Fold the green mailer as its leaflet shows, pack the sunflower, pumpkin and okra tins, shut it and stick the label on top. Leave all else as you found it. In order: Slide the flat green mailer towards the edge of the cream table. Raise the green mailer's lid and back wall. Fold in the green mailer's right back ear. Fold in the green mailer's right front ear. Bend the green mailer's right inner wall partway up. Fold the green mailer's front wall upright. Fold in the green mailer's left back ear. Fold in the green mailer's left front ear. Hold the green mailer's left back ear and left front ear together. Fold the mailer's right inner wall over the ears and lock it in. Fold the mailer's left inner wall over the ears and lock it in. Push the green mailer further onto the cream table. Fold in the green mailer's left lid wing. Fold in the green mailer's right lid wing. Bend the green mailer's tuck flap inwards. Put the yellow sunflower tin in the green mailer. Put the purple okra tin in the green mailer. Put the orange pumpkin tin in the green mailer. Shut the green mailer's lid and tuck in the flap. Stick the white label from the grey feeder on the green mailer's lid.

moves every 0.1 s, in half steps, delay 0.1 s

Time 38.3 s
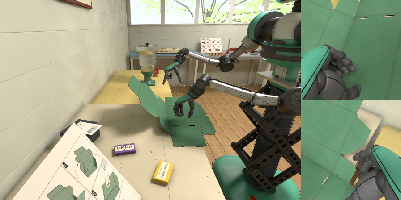C523 R534584513508590457401501484072t516488623i515604624m506544574r490540566l478539560e635563552 L546607447507600494568491427032t515476624i521429625m504428625r488427622l473425609e629565388

R483550530495510494500 L493516510497510500500
R483550530495510494500 L495522506497506500500
R485550531495510494500 L498530503
R486546529495510494500 L499534502
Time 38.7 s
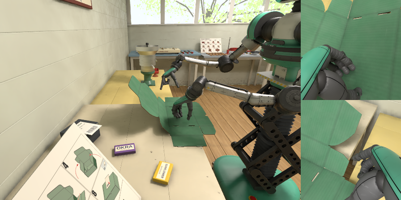C523 R531594520510587452401506490072t516488623i515604624m506544574r490540566l478539560e634563551 L545611448507599492563489423036t515479624i521428626m504427625r488427622l473425609e627564390

R492530519 L501536498
L502538497
L506538495i500496501
Lm499497501
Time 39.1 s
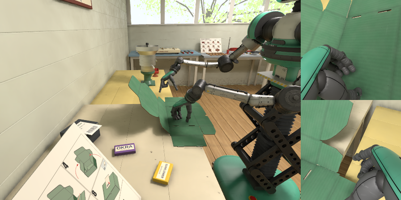C523 R530599523510586450401508494072t516488623i515604624m506544574r490540566l478539560e633563550 L544614450504600494563492423032t515479624i521433624m504430624r488427622l473425609e627564391

Li500492502m499496502
L507536490i500491502
Li501490503m500495503
Li501489503m500494503
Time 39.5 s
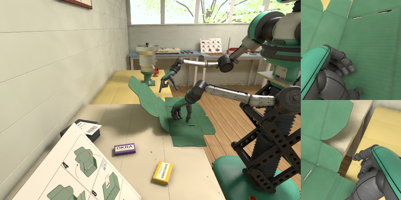C523 R530599523510586450401508494072t516488623i515604624m506544574r490540566l478539560e633563550 L544614450504600495563493423032t515479624i521433623m504430624r488427622l473425609e628565391

Li501488503m500494503
R496500499 Li501487503m499493503
R498500499 Li501486503m499493503
Li501485503m499492503
R496502499 Li501484503
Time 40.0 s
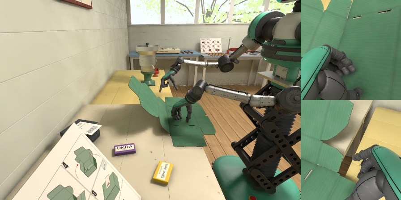C523 R530599523510586450400508494072t516488623i515604624m506544574r490540566l478539560e633563550 L544614450504600495563493423033t515479624i521432624m504430624r488427622l473425609e628565391

Li501483503m499492503
hold
Li501482502m499492503
hold
Li500481501
Li500480501
hold
Li501479502m499492503
hold
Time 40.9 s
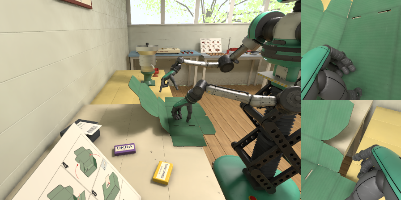C523 R531599522510586450400508494072t516488623i515604624m506544574r490540566l478539560e633563550 L544614449504600495563493423035t515479624i521430625m504428625r488427622l473425609e628565391

Li501478501
hold
Li501477501
hold
Li501476501
hold
Li501475501
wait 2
R482526494500502497500 L502532497i501474500
R471548486 L502526497
R468556479 L501526498i501475500m499494502
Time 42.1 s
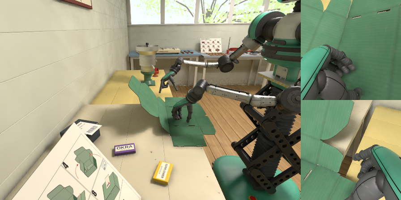C523 R529602522510586449401509495072t516488623i515604624m506544574r490540566l478539560e632563550 L545614449504600494563493423038t515479624i521426626m504426626r488427622l473425609e628565391

R473552476 Lm499495502
R484534464 Li500481500
R496512458500500500500 Li500483500
R522488466500496503500 Li500485500m499496501
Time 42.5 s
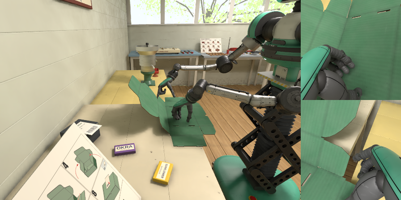C523 R525610515510586449401509494072t516488623i515604624m506544574r490540566l478539560e628562544 L545613449504600494563493423040t515479624i521421626m504425626r488427622l473425609e628565391

R546472477503490507500 Li500486500m500497501
R554468480509482509500 Li500487500
R549474474516478509500 Li500488500
R537480465522478511500 Li500490500m500498500
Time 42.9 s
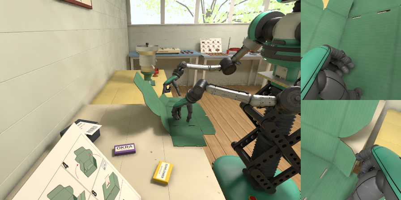C523 R535604510510589454401504486072t516488623i515605624m506544574r490540566l478539560e636566546 L545613449504600494563493423040t515479624i521422626m503426626r488427622l473425609e628565391

R529484459527480510500 Li500491500
R517490453530482509500 Li500491500
R504496446530482507500 Li500492500m500498500
R487504443529480508500i501502499 Li500493501
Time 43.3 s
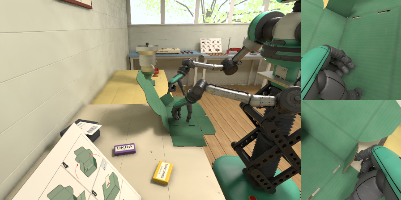C523 R540601502507596475404500473072t516488623i515605624m506544574r490540566l478539560e639567548 L544614449504600494563493423039t515479624i521423625m503426626r488427622l473425609e628565391

R472512443527478507500 Li500494501m501499501
R463522446528480503500i501503499 Li500495501m501499501
R459528451527484500500 Li500495501
R462534460521492495500i501505498 Li499496501m500500501
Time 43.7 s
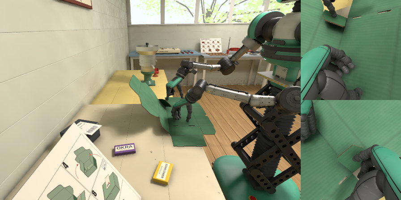C523 R535604491506600496408504460071t516488623i515603625m506544574r490540566l478539560e630565542 L544614449504600494563493423039t515479624i521424625m504426626r488427622l473425609e628565391

R470530473513496492500i501505498 Li499496501
R493492500502500497500 Li499497501
R517452527494502505500i500506498 Li499497501
R538438547485504511500 Li499498501m500499500
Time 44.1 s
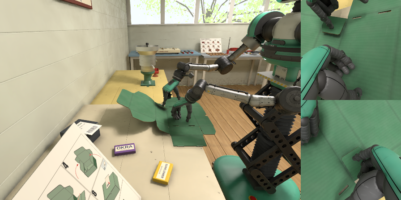C523 R532605488508600503410509458071t516488623i516604624m506544574r490540566l478539560e623562535 L544614450504600494563493423038t515479624i521425625m504427626r488427622l473425609e628565391

R549446552476508512500i499503499
R553458556469510512500i500499500 Li500499501
R555468557465510511500i500497501
R554486559463510510500
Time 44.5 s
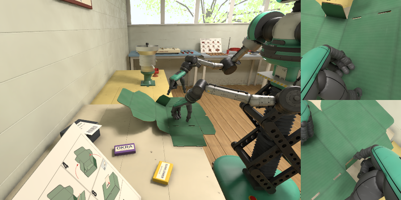C523 R542594499498599485407492463073t516488623i515607623m506544574r490540566l478539560e637566548 L544614450504600494563493423038t515479624i521425625m504427625r488427622l473425609e628565391

R548506557463508510500 Li500500501m500501500
R542526558463506510500
R536540556461504509500
R531550549464504509500 Li500501501
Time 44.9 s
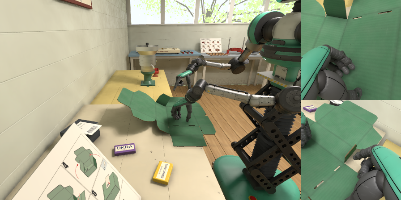C523 R552595509489591459407476472072t516488623i516606624m506544574r490540566l478539560e657568558 L544614450504600495563493423037t515479624i521426626m504427625r488427622l473425609e628565391

R526554543468504507500e553508491
R517558525474502506500
R511562505476500505500 Li500501500
R505568489480498503500
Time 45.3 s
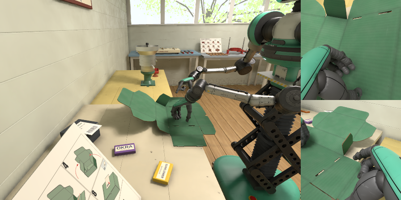C523 R557606516483579441408466480072t516488623i515606624m506544574r490540566l478539560e669570557 L544614450504600495563493423037t515479624i521426626m504428625r488427622l473425609e628565391

R500566480486498502500 Li500502500
R496536468
R495500459504500495500
R493462458517502490500 Li500502500
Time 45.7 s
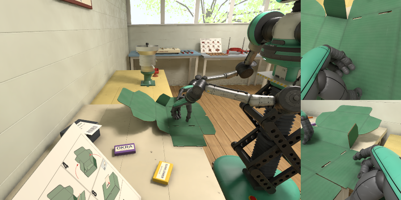C523 R557616511483573434409463483072t516488623i515606624m506544574r490540566l478539560e668574549 L544614450504600495563493423037t515479624i521426626m504428625r488427622l473425609e628565391

R491440461527506487500
R490438456530508489500e487492518 Li500502500
R490448449533508492500t504503501e481506486
R492462443536508494500t504504501
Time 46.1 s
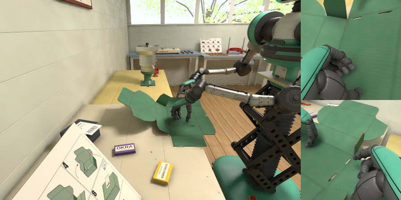C523 R556605503487585449406474480074t513486622i515606624m506544574r490540566l478539560e667571554 L544614450504600494563493423036t515479624i521427625m504428625r488427622l473425609e628565391

R493474441538508495500t503503501 Lm500499500
R495488435538508495500
R496500430536510494500t502502501
R498520427532516496500 Li500502501
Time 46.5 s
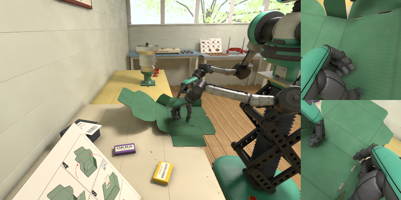C523 R556601491489596475404483479072t515488623i515606624m506544574r490540566l478539560e661575545 L544614450504600494563493423036t515479624i521427625m504427625r488427622l473425609e628564391

R500536431528520498500
R500546448517520500500t501501500e493512448
R499546467509518501500e494504478
R499534484t501500499e495500494
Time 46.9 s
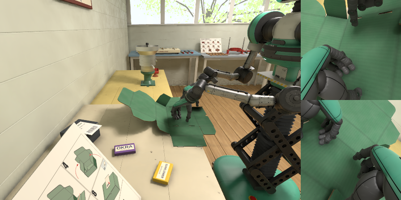C523 R556609480488599492401487490070t516490623i515606624m506544574r490540566l478539560e657578531 L544614450504600495563493423037t515479624i521427626m504427625r488427622l473425609e628565391

R496514495500504500500t501499499
Rt501500499 Li500502500
R498502499t501502500
Rt503504501
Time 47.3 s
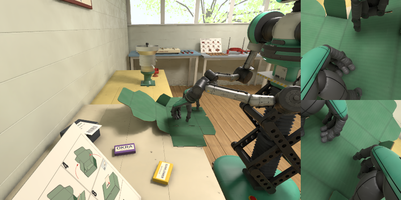C523 R556611479487599493401487493071t516488622i515606624m506544574r490540566l478539560e656578530 L544614450504600494563493423037t515479624i521427626m504427625r488427622l473425609e628565391

Rt501503501
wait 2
Rt500502501
hold
R497498500t499509503i500492502 Li501503500
R496470509500492507500t499514502i500486502
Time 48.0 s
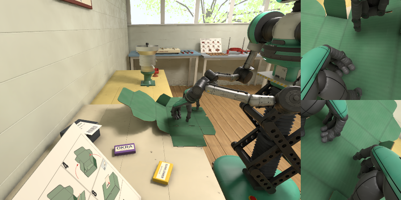C523 R556611479487599493401487493070t517490623i515606624m506544574r490540566l478539560e657578530 L544614450504600494563493423037t515479624i521427626m504427625r488427622l473425609e628565391

R495436521499484514500t499516496i500483497
R499418529500480520500t499510494i499488493 Li500503500
R502418531504478522500t500508488i500489486
R504436545506480522500t501509487i501492488
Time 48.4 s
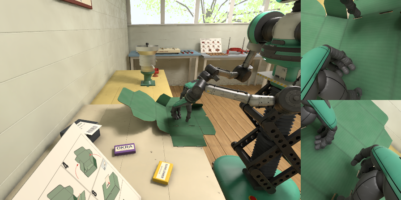C523 R555600482479597492404478484043t515507621i515587622m506544574r490540566l478539560e657577537 L544614450504600494563493423036t515479624i522427625m504427625r488427622l473425609e628565391

R505458561509482521500t500509498i500494498m500500499r500500499l500501499
R508488575509482521500t499500498i499500498m500499500r501500500
R509514586508486520500t499502498i499498499m500499500
R512540593508490520500t500510493i501490495m500500498r500500498l501500498
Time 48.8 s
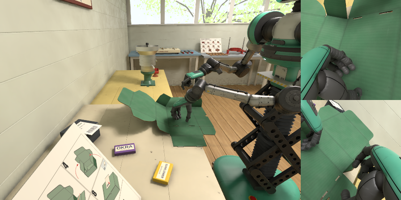C523 R556590494464593494412464469031t516516614i515579613m506544574r490541566l478539559e663572553 L544614450504600494563493423037t515479624i521427625m504427625r488427622l473425609e628565391

R512556593509492521500t501519493i503482494m500500497r500500497l501500497 Li499503500
R513564591511494523500t500496499i500503498m500501501r500500501l500500501 Lm500501500
R513566588509494521500t501494499i500505499m500500502r500500502l500500502
R509568573507496517500t500489500i498511500l500500502
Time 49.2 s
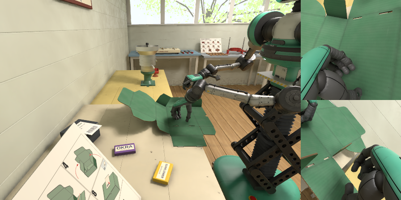C523 R559600514450587497421453461013t516527607i517567607m506543572r490540564l479539557e676563566 L544614450504600494563493423036t515479624i521427625m504427625r488427622l473425609e628565391

R503568554506496512500i499504499 Li500503500
R497570528505498506500 Lm500499500
R490568510i500501500
R476546500
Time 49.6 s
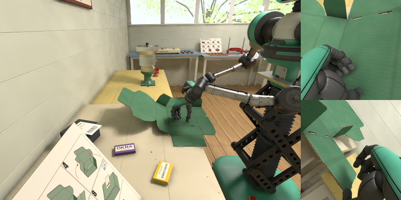C523 R560614527442582499427448456029t516516607i516577607m506543574r490540566l479539559e680562566 L544614450504600494563493423036t515479624i520428625m504428625r488427622l473425609e628565391

R462518497
R454502496
R454494499500500500500 Li501503501
R470466498499502504500
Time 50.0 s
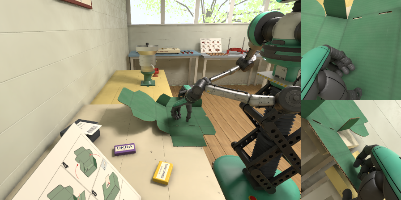C523 R553620526442582499427448456030t516516607i516578607m506543574r490540566l479539559e673565563 L544614450504600494563493423036t515479624i521427625m504428625r488427622l473425609e628565391

R488432496501504508500
R498414489499508512500
R497412480497508515500
R498416469494508515500
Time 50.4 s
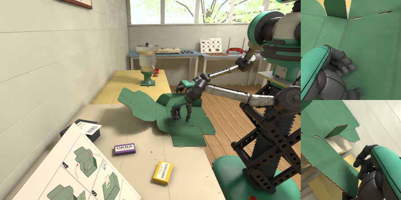C523 R550608526438578501429444459030t516516607i516578607m506543574r490540566l479539559e674566563 L544614450504600494563493423036t515479624i521428626m504427625r488427622l473425609e628565391

R498420459491508513500
R498428449489508509500t500501499
R496436440488504506500 Li500502500
R496446430486500505500
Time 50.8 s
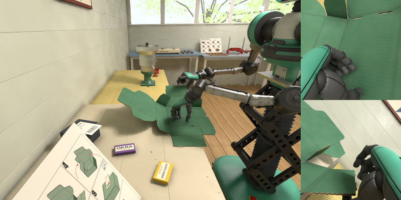C523 R549591517431572500432435467030t516516607i516578607m506543574r490540566l479539559e678571554 L544614450504600494563493423036t515479624i521428626m504427625r488427622l473425609e628565391

R496456423486500502500
R497466419487498498500 Li500502500
R496474423491498496500e479516460
R501490481496500495500e490500503
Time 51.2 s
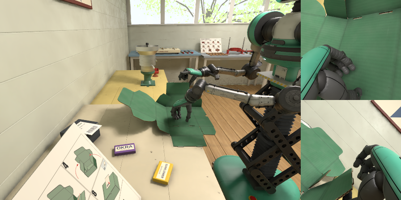C523 R549581502430571493433431473029t516517607i516578607m506543574r490540566l479539559e676576543 L544614450504600494563493423036t515479624i521428625m504427625r488427622l473425609e628565391

R508500550503502492500e506482549
R514500589504500488500
R522492590501496486500t500499500
R535500550497494480500
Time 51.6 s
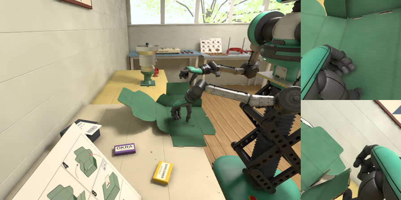C523 R551580507434575493429435473029t516517607i516578607m506543574r490540566l479539559e676573551 L544614450504600494563493423037t515479624i521427625m504427625r488427622l473425609e628565391

R548518505498492476500
R556536471499492474500 Li500502500
R562548456499494474500
R564552450498494476500
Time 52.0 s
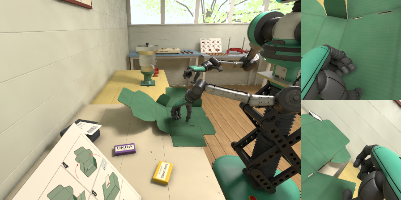C523 R561583511447584488421446470030t516516607i516578607m506543574r490540566l479539559e680564564 L544614450504600494563493423036t515479624i521427625m504427625r488427622l473425609e628565391

R562548451498494476500
R541532468497494483500
hold
hold
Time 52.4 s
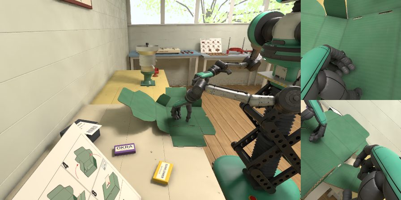C523 R574593502460591485415458468030t516516607i516578607m506543574r490540566l479539559e685565562 L544614450504600494563493423037t515479624i521427625m504427625r488427622l473425609e628565391

R497502500
R497502493
R502504457500502500500 Li499503501m500500501
R506506413500504500500
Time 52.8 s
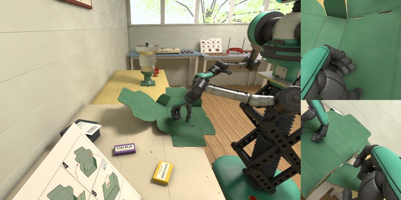C523 R574593501461591484415458468030t516516607i516578607m506543574r490540566l479539559e685565562 L544614450504600494563493423036t515479624i521427625m504427625r488427622l473425609e628565391

R509508393501506498500
R507512394501506498500
R505534422 Li500503500
R501560454500502500500 L507526490
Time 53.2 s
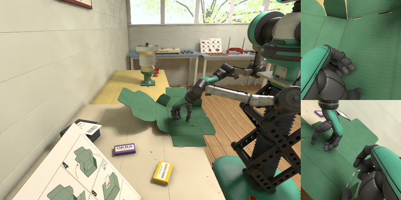C523 R576595482461591486414459471030t516516607i516578607m506543574r490540566l479539559e686574542 L544614450504600494563493423036t515479624i520428626m504427626r488427622l473425609e628565391

R500578476 Li501503500
R500582483500502500500
R499582484e504504478
R497578483e493504490 Lm500500499
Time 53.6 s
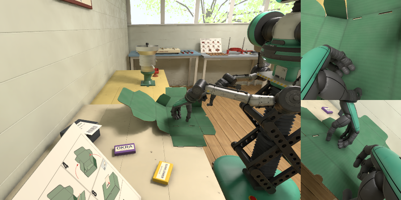C523 R577609475461591487413459472030t516516607i516578607m506543574r490540566l479539559e689576533 L544614450504600494563493423036t515479624i521428626m504428626r488427622l473425609e628565391

R485552489e478506499
R470518498e470506501
R463500503e466508503
R463494500e466506503
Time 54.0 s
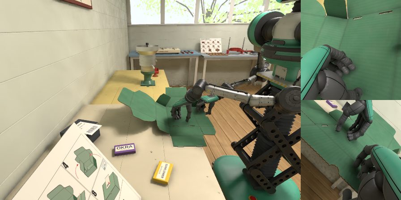C523 R574620473461591487413459472030t516516607i516578607m506543574r490540566l479539559e685577531 L544614450504600494563493423036t515479624i521427626m504428625r488427622l473425609e628565391

R471480499502502494500e463504510 Lm500500501
R480460500503502485500e457502516 Li500502500
R480452500508500476500e442504512
R471452499509498470500 Li500503499
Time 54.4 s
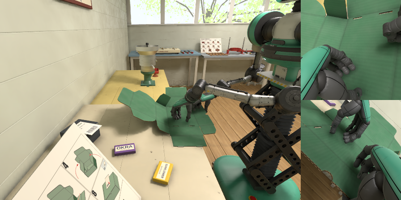C523 R569616473465593488411463472031t517515607i516578607m506543574r490540566l479539559e677578533 L544614450504600494563493423036t515479624i521427626m504428626r488427622l473425609e628565391

R462456497511498468500t499502499
R455462497511498468500t498503499e397494489
R447470499511500468500e386484494 Lm500499500
R444478499509500470500t498503498e387476495
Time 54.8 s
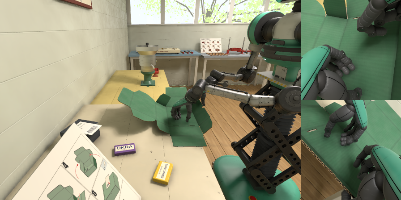C523 R563609473486599495406485470031t517514608i516578607m506543574r490540566l479539559e660578532 L544614450504600494563493423036t515479624i521427625m504428625r488427622l473425609e628565391

R460486501505500479500e425480495
Rt499503498 Li500504501
hold
hold
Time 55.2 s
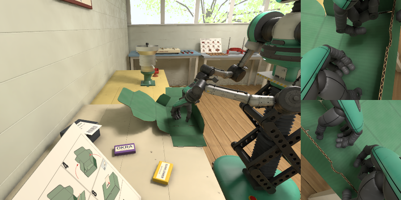C523 R556606473500600500405500470030t516516607i516578607m506543574r490540566l479539559e645575532 L544614450504600494563493423036t515479624i521427625m504428625r488427622l473425609e628565391

R494500498501502498500t498500500i499502502
R490504497501504498500t497494509i499508510
R490508497500506500500t497491512i500506511e494498498
R490512500500508500500t497493511e494496505
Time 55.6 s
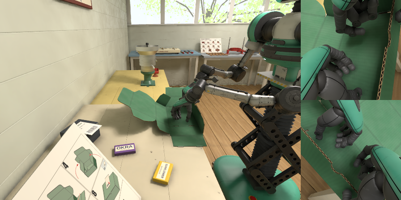C523 R556606473501600500404501471033t515514609i515581611m506543574r490540566l479539559e645575531 L544614450504600494563493423037t515479624i521427625m504427625r488427622l473425609e628565391

R492512501500508500500t496500505i500502504e491496509
R492510501500508500500t496505502e491496506
R496518499e498498503
R498526499t499506500
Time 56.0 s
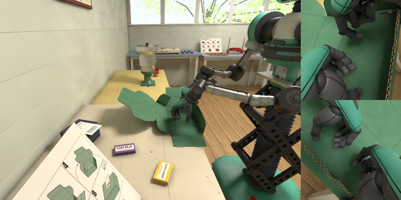C523 R555608473500600500403500477045t512505620i515587620m506543574r490540566l479539559e643574532 L544614450504600494563493423037t515479624i521427626m504427625r488427622l473425609e628565391

R502532501t501506499
R504534501
R503534500t502503499
R502536501t502500500
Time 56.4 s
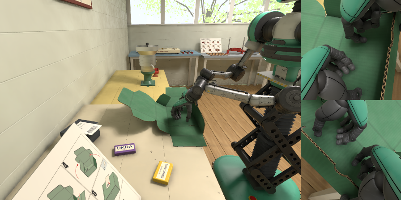C523 R556613473500600500403500477040t512511619i515587620m506543574r490540566l479539559e644575532 L544614450504600494563493423037t515479624i521427626m504427625r488427622l473425609e628565391

R500534500t502499500
R502538501t502498500 Li501505500
R503536502t501497500
Rt501497500
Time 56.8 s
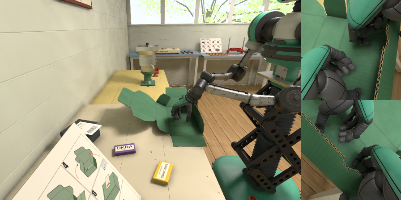C523 R555616473498600499403498477039t514510619i514586619m506543574r490540566l479539559e646575532 L544614450504600494563493423037t515479624i521427626m504427625r488427622l473425609e628564391

Rt501498500
Ri501502502
Rt501499499 L506524492i500506499
Rt501500499 L506514492
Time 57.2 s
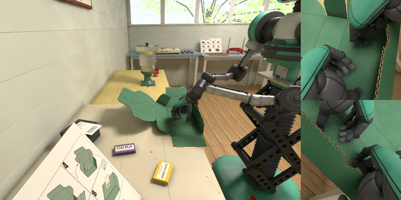C523 R555616473496600498403496477042t515507619i514586619m506543574r490540566l479539559e646575533 L544614450504600494564493423037t515479624i521427626m504427625r488427622l473425609e628564391

L506496492
Ri502503503 L502464494
Rt499501500 L495430496500500497500i501500500
L489432485504492495500i500496500
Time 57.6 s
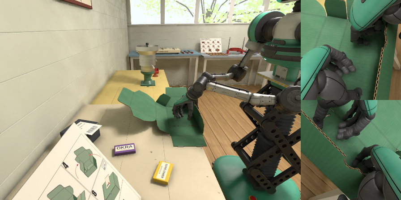C523 R555616473496600498403496478042t516507618i515585619m506543574r490540566l479539559e647575533 L546608448506600492563490423034t515479624i521432625m504427625r488427622l473425609e628564390

Rt499501500 L485452467510482493500
Rt499501500i502504502 L481472454514472491500
R503534502504500488500t499501500i502505502 L479484448517468490500
Rt499501500 L477490446518468488500
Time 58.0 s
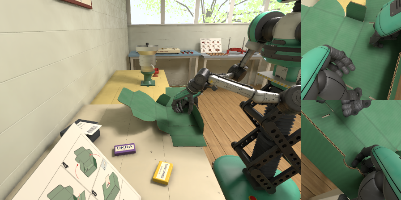C523 R555616473496600499403495478041t516508618i515585620m506543574r490540566l479539559e647575533 L543599442511599501574493433036t515479624i521428625m504427625r488427622l473425609e627562387

Rt499501500 L477492444518468488500
Rt499501500i502506503 L477492444517468487500
L477490444515468489500
Rt499500500i501507502 L477490446517468490500
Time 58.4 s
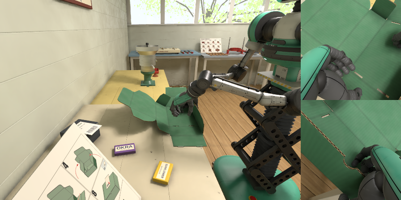C523 R555616473496600499403495478040t515509618i515585620m506543574r490540566l479539559e647575532 L540596431517597518587494451036t515479624i521428625m504427625r488427622l473425609e629562383

L478492445517468490500
Ri501508502 L478492445517468490500
Rt499500500 L480492449517470490500
Ri502509501 L485496467510480493500
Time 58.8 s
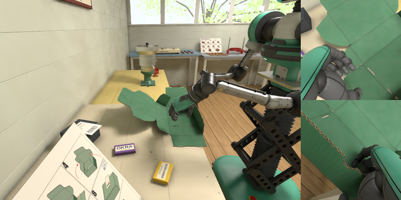C523 R555616473495600498403495478040t514509618i515585621m506543574r490540566l479539559e647575533 L536593420517593534596493472036t515479624i521428625m504427625r488427622l473425609e631562380

hold
hold
Ri502509501
R503534502
